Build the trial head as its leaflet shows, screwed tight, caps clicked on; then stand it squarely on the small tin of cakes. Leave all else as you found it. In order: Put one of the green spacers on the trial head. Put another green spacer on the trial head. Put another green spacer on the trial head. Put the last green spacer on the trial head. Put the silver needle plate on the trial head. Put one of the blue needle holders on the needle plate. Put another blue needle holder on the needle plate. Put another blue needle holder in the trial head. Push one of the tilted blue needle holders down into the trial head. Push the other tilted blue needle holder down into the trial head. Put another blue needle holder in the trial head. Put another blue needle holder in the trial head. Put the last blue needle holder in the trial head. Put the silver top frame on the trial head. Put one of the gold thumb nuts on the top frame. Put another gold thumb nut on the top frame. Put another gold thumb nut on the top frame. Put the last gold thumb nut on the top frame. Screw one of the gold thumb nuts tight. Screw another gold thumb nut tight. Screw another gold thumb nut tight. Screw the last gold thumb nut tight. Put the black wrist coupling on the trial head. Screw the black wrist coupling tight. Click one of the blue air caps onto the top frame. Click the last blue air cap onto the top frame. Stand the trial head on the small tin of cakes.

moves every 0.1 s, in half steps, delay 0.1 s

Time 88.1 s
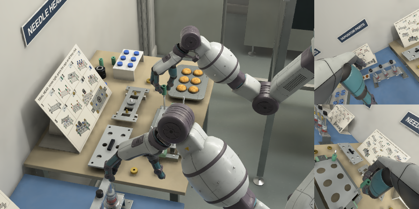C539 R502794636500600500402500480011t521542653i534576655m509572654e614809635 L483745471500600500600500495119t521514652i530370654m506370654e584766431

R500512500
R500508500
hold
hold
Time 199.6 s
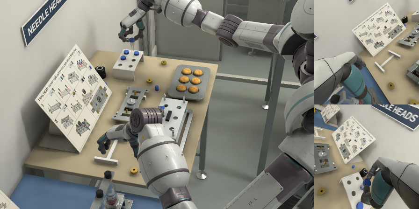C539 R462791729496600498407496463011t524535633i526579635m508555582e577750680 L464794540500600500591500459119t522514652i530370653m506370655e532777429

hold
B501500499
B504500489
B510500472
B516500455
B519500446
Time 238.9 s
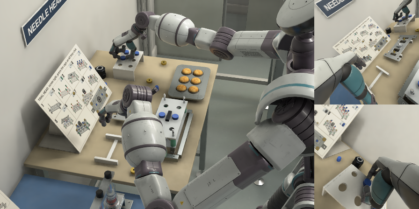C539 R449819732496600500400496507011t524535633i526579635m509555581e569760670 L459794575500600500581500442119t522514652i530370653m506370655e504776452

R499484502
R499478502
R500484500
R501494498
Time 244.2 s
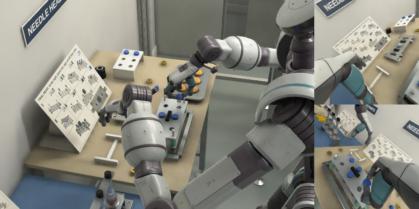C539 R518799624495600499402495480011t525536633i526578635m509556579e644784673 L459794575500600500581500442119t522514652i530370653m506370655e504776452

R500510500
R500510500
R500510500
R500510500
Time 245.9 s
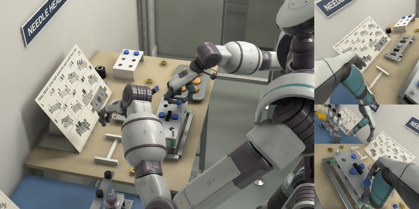C539 R518806624495600499402495480011t525536633i526578635m509556579e647786671 L459794575500600500581500442119t522514652i530370653m506370655e504776452

R500510500
R500510500
R500510500
R500510500
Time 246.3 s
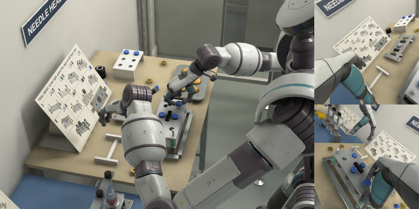C539 R517809623496600499402495480011t525536633i526578635m509556579e647787670 L459794575500600500581500442119t522514652i530370653m506370655e504776452

R500510500
R500508500
R500508500
R500510500
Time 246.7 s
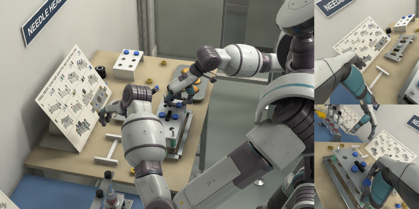C539 R517811624495600499402495480011t525536633i526578635m509556579e648787669 L459794575500600500581500442119t522514652i530370653m506370655e504776452

R500510500
R500508500
hold
hold
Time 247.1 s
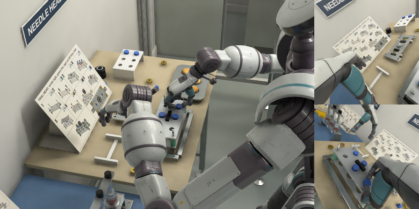C539 R517813623495600499402495480011t525536633i526578635m509556579e649788669 L459794575500600500581500442119t522514652i530370653m506370655e504776452

hold
R500500500501500498500t500502500i501497499
Rt500500499i500499500
Rt500499500i500501500
hold
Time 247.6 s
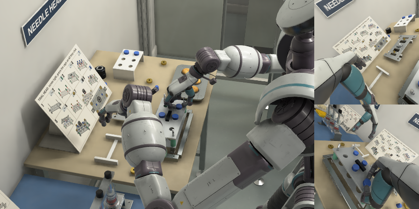C539 R517812623496600499402496480012t525535633i527579635m509556579e648788669 L459794575500600500581500442119t522514652i530370653m506370655e504776452

Rt500499500i500501500
Rt500498500i500501500
Rt500494502i499505500m500500501
Rt500494500i499508499m500499506
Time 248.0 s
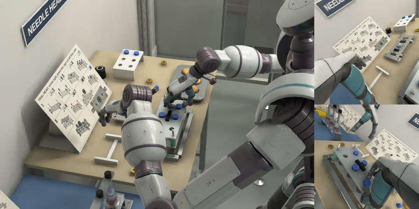C539 R518813623496600499402496480014t525533633i526580636m509556579e648788669 L459794575500600500581500442119t522514652i530370653m506370655e504776452

Ri499506499m500498509
Rt500497500i500502500m500498509
Rt499498500m500500507
Rm500501505
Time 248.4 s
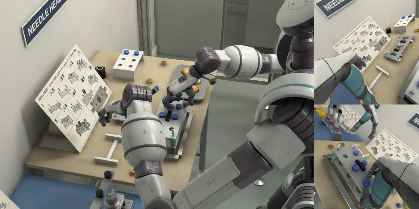C539 R518812623496600499402496480022t525528633i525587635m509553589e648788669 L459794575500600500581500442119t522514652i530370653m506370655e504776452

R500498500
Rt499500500
R500494500t500501500m500500501
R500488500t500503500
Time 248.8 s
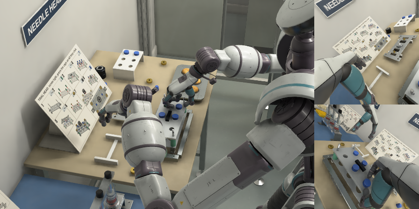C539 R518812623496600499402496480024t524527633i526587635m509554592e648788669 L459794575500600500581500442119t522514652i530370653m506370655e504776452

R500474500
R500458500
R493452510500504500500
R481456533500510500500
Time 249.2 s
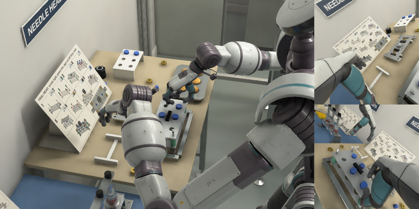C539 R517805624496600499402496480021t524529633i526587635m509554593e646786671 L459794575500600500581500442119t522514652i530370653m506370655e504776452

R469470559500514500500
R458488580500518500500
R451500590500522500500
R449500593500524500500e471506498
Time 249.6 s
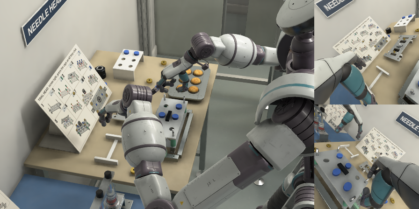C539 R510800638496600500400496492021t524529633i526587635m509554593e641784673 L459794575500600500581500442119t522514652i530370653m506370655e504776452

R450500592500524500500
R450502592502524501500
R449502593502524501500
R449502593502524501500
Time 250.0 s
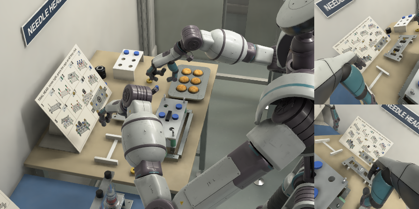C539 R499801658497600500401497510021t524529633i526587635m509554593e634784673 L459794575500600500581500442119t522514652i530370653m506370655e504776452

R449502593502524501500
R450502592502524501500
R450500592502524501500
R450502592502524501500
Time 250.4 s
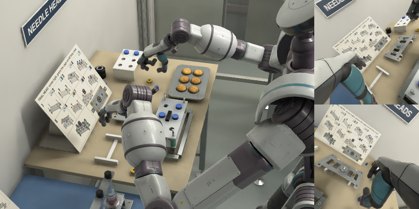C539 R488801678497600500404497527021t524529633i526587635m509554593e624784674 L459794575500600500581500442119t522514652i530370653m506370655e504776452

R450502592503524502500
R449502593503524502500
R449502593502524501500
R449502591502524501500
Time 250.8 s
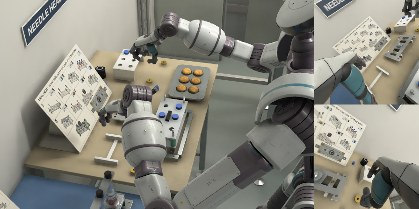C539 R476801698497600501410497544021t524529633i526587635m509554593e612782673 L459794575500600500581500442119t522514652i530370653m506370655e504776452

R449502591503522502500
R449504591504522500500
R450502592504524500500
R449502591504524500500
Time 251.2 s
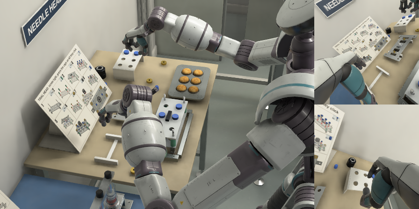C539 R465801719497600501419497559021t524529633i526587635m509554593e597777673 L459794575500600500581500442119t522514652i530370653m506370655e504776452

R450502589503524502500
R450504584502522501500
R459502571504518500500
R468500553504514500500
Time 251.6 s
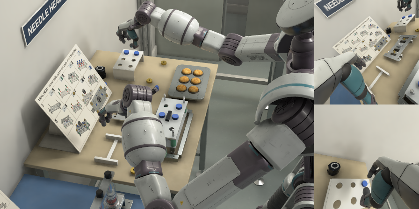C539 R455802738498600501430498571021t524529633i526587635m509554593e579768671 L459794575500600500581500442119t522514652i530370653m506370655e504776452

R481502533504510500500
hold
R499500502
hold
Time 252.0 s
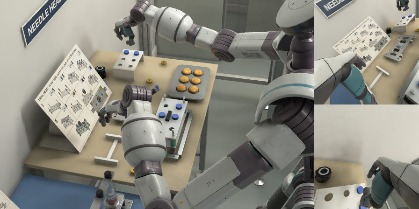C539 R452802744498600503434496575021t524529633i526587635m509554593e571762670 L459794575500600500581500442119t522514652i530370653m506370655e504776452

hold
hold
hold
hold
hold
